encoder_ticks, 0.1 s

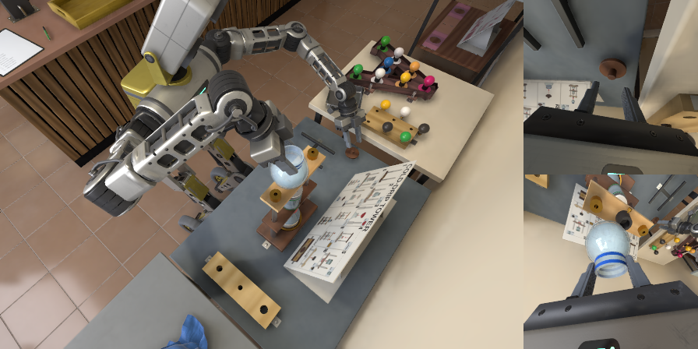R joints 134 40 -92 81 112 -92 17, 486 -176 1227, 44 23 -87, -48 88 0, 51. L joints 78 52 -95 78 92 -40 -11, 600 271 792, 48 -32 -82, 56 83 0, 41. Torso joints 332. Base. Camera 586 -487 1729, -23 43 -87, 90 44 -2
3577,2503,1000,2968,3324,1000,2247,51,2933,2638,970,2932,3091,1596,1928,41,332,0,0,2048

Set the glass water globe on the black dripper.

3570,2453,1006,2973,3330,1029,2279,41,2934,2638,970,2934,3091,1595,1929,41,331,0,0,2048
